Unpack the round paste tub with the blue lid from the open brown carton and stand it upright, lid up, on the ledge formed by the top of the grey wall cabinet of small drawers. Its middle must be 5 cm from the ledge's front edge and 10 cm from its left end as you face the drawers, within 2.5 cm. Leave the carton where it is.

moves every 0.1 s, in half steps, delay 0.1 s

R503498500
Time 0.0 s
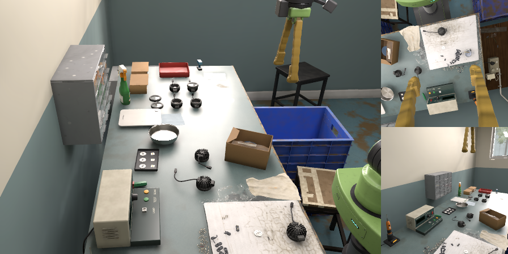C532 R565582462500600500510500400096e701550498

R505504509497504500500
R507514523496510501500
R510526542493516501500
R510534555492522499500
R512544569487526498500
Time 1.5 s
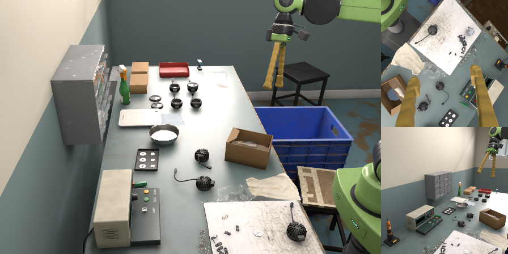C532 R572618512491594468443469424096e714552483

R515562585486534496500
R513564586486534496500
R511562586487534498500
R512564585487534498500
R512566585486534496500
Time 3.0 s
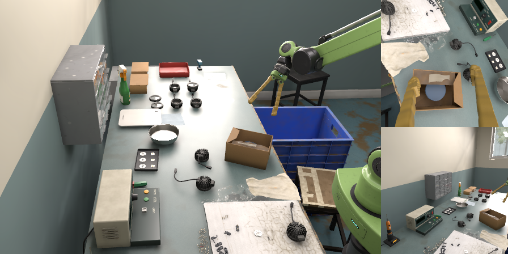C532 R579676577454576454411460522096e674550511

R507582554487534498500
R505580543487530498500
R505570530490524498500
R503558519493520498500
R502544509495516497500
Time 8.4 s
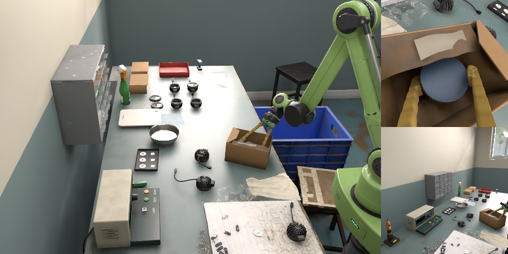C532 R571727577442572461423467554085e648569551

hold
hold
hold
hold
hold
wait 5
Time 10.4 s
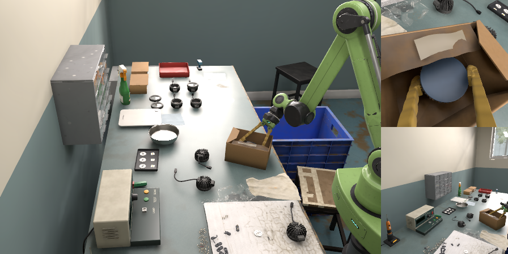C532 R571727577442572461423467554085e648569551

hold
hold
hold
hold
hold
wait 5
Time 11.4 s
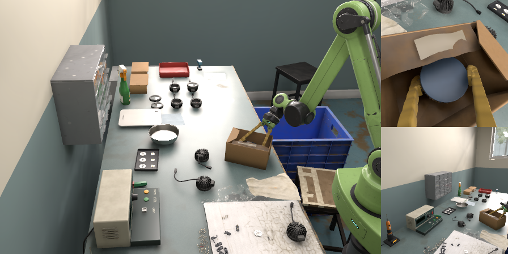C532 R571727577442572461423467554085e648569551

hold
hold
hold
hold
hold
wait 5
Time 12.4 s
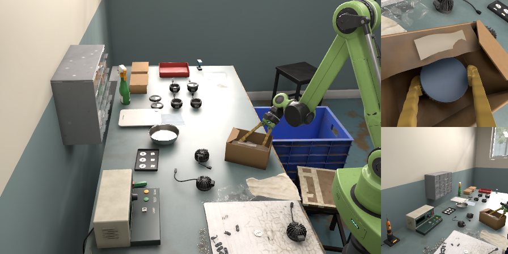C532 R571727577442572461423467554085e648569551

hold
hold
hold
hold
hold
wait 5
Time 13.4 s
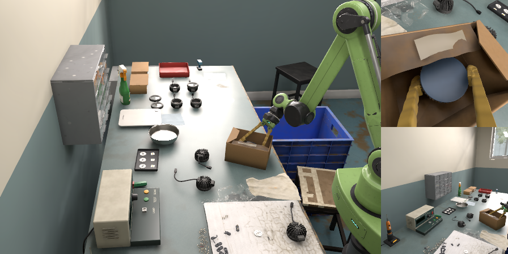C532 R571727577442572461423467554085e648569551

hold
hold
hold
hold
hold
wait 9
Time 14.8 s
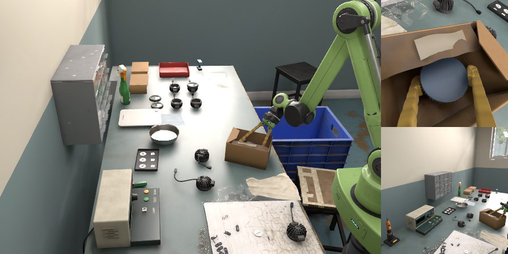C532 R571727577442572461423467554085e648569551

hold
R503492500507500499500
R507486502514500498500
R510482502523500493500
R513484502531500490500
R511484501535500488500
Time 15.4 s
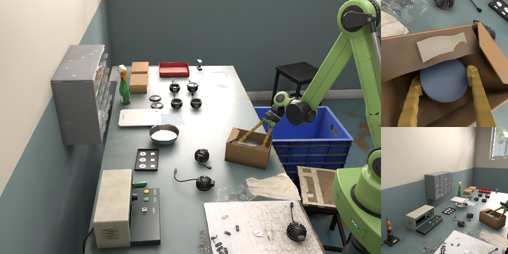C532 R572726577444577468422464551084e650565545

R513482502538500489500
R513484502538500489500
R513484502538500489500
R510486505538500489500
R507486505538500489500
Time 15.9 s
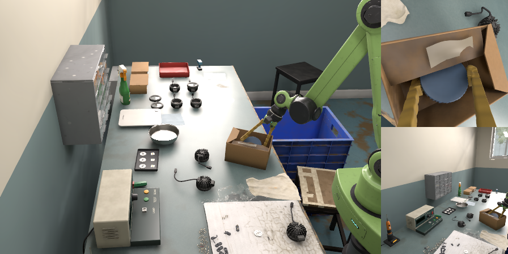C532 R575722578455589499416459536084e657556524

R505486503538500489500
R504486505538500489500
R504486505538500489500
R504486505538500489500
R504484505536500487500
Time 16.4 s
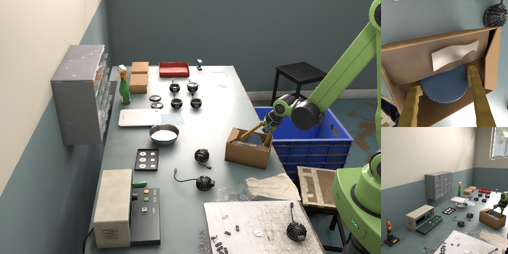C532 R575720579465590527412458523084e658554516

R504480505536500487500
R505474509533500490500
R506468513528500492500
R509460516517500496500
R508454519509500498500
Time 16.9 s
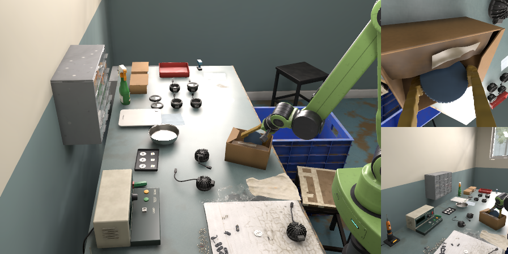C532 R576714582474580555408463510084e658553510

R509450516497500503500
R506452513487500506500
R507454508478500508500
R504456505469500510500
R503460500466500513500
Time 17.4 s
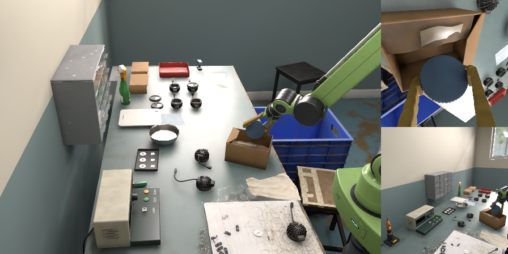C532 R577703585472583548409461513084e672550503

R502460499465500514500
R502466496465500512500
R502470496465500512500
R500474497466500513500
R500480497468500512500
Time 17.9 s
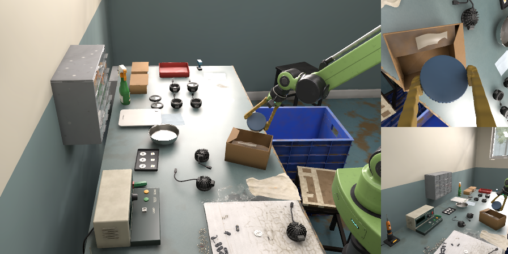C532 R577694584462591518413458527084e681549498

R500484497474500509500
R503488497481500506500
R504492499
hold
hold
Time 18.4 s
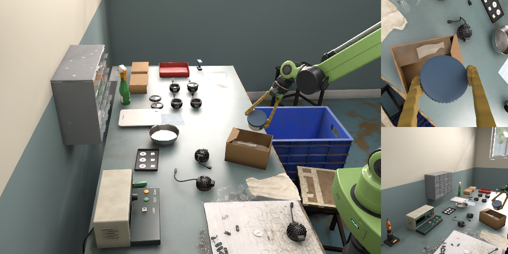C532 R577691583455589500416458536084e679549501

hold
R493482501497504503500
R479466500493506504500
R463450500488508505500
R453440501487510506500
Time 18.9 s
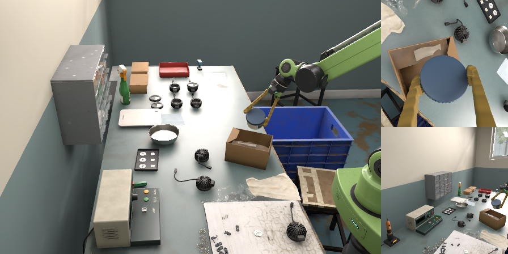C532 R573687583454589498418458540084e680549500

R442430500484512509500
R432424501482514510500
R425422501482516510500
R423422500484516512500
R422424501484516512500
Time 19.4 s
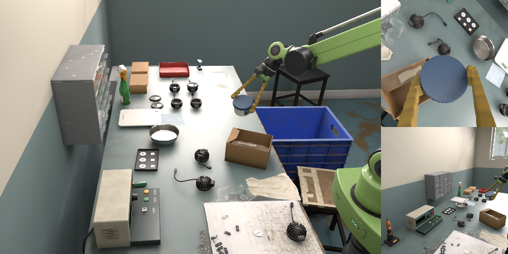C532 R557670583449586492425461554084e679549500

R418426502484516512500
R415430502486516512500
R413430501488516513500
R413434501489516512500
R412436502489516512500
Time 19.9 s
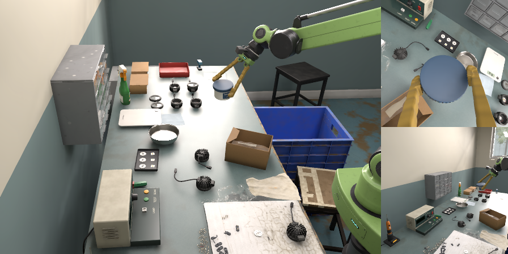C532 R535651583440579489438463569084e675549503

R410440503489516512500
R410442503492516512500
R408444503492516512500
R403446501494516511500
R402452503494516511500
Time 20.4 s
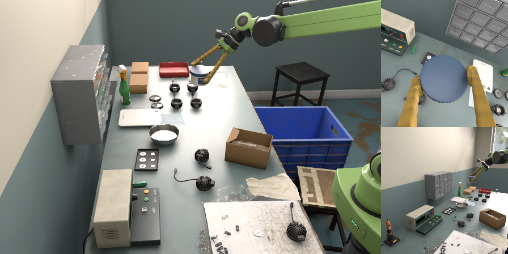C532 R510636583432573491452465580084e667551508

R402454503494516511500
R402456503495516510500
R400460504496516511500
R399464502498516510500
R399466502498516510500
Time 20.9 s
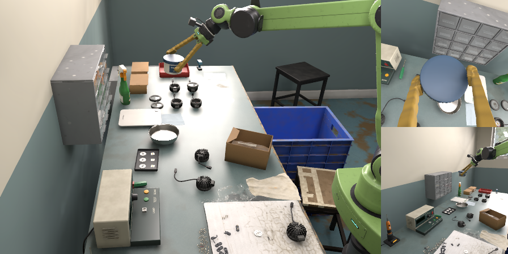C532 R483625584427568497466467588084e654554513

R398470504499516508500
R398472504499516508500
R396476505499516508500
R395480503499516508500
R395484503499516508500
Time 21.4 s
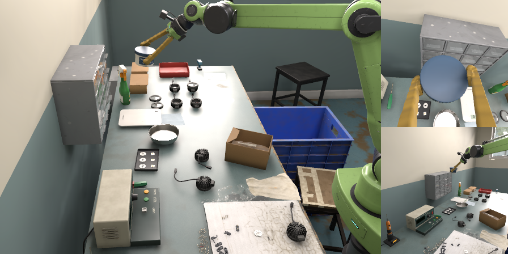C532 R455618584423564507481467592084e637561518

R395488503499516508500
R396492505499516508500
R398494504501516510500
R405500503502514509500
R416502504501512507500
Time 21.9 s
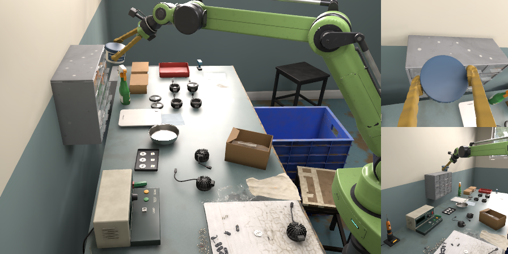C532 R427616585422560518496467594084e614575522

R432502503501510507500
R444502503501508507500
R462500501502506506500
R476500502501506504500
R486498502
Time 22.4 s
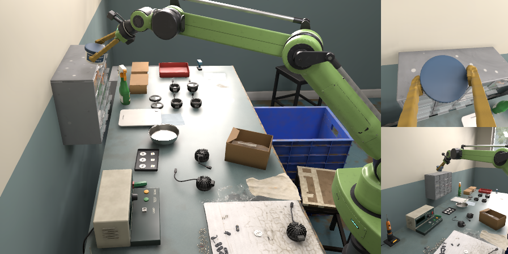C532 R409618586421556525506467594084e598589524

R494496502
hold
hold
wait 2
R503494500
hold
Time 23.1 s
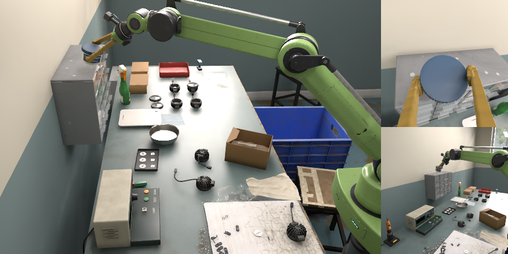C532 R406618586421555526508467594084e596591524

R503492500
hold
hold
hold
R492498499
R480502499
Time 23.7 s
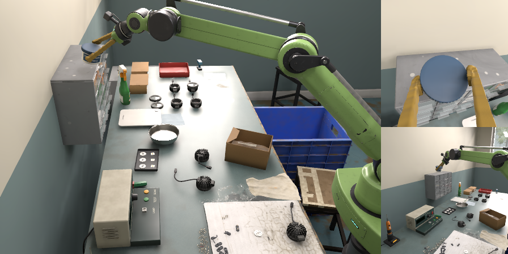C532 R406618586421555526508467594084e595592524

R470512496
R473512497
R479516497500500500500
R483518499
R490514498
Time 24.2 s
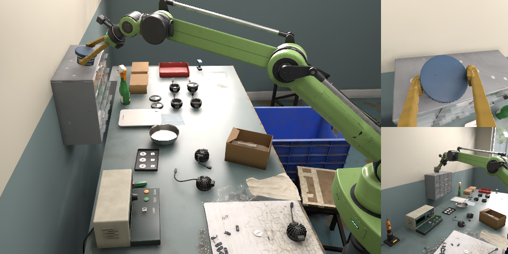C532 R399622585421556526508467594084e589601525

R496510498
R497506500500500503500
R493506501
R490502501501498504500
R490504501500498506500
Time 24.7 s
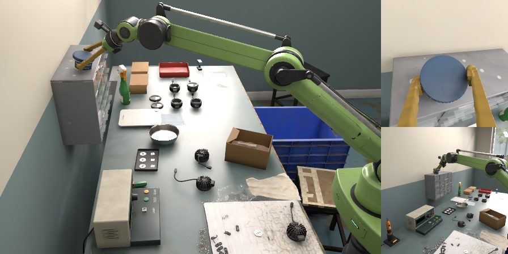C532 R397625585421555526508467594084e586604526

R493502501500500506500
R493502501
hold
R500500500500500503500
hold
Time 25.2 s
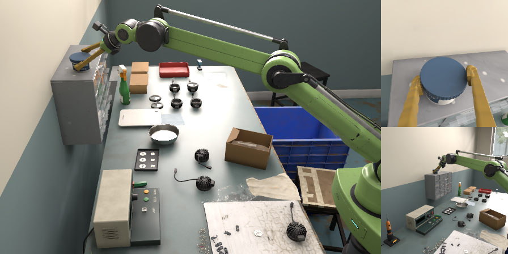C532 R394626585419553525508468594083e585606526

R501498502
R504498499500500500500
hold
hold
hold
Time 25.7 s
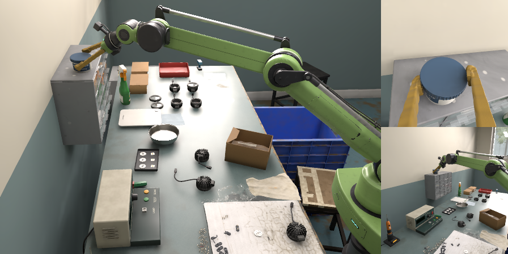C532 R395626585419553525509468594082e586605526

R501498502501500502514
hold
hold
hold
hold
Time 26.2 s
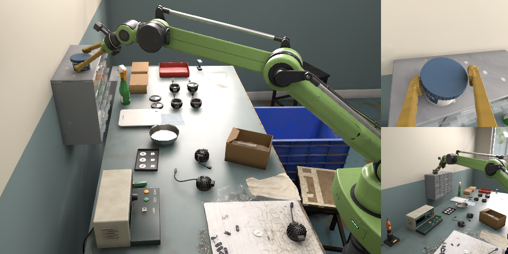C532 R395627585419553525509468594092e586604526

hold
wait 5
R506494500
R510488499
R522478495
R535468491
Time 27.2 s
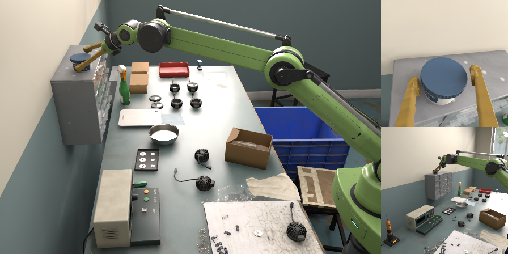C532 R395626584419552525509468594096e587603525

R551454485
R561446482
R567444479502500499500
R565444481
R555452484
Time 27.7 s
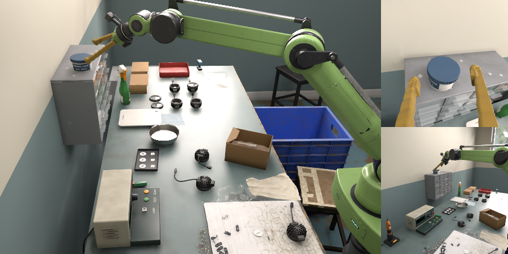C532 R409615580419552526509467594096e601585521

R546460486
R535470491
R526478493
R516486497
R509492498
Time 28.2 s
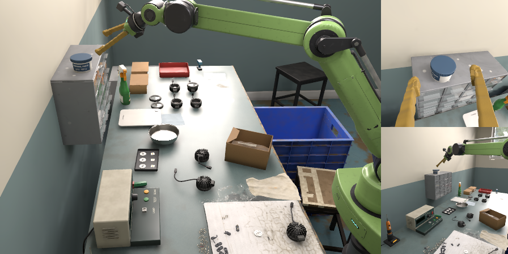C532 R419606577419553526509467594096e612575517

R506494500
hold
hold
hold
hold
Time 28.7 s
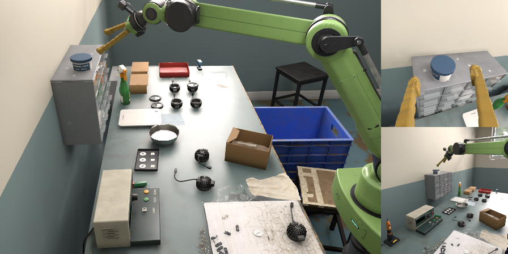C532 R420605577419553526509467594096e613574517

hold
hold
hold
hold
hold
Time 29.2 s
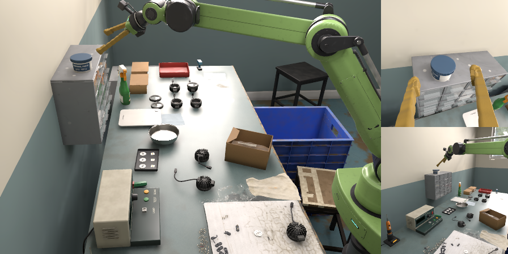C532 R420605577419553526509467594096e613574517

done
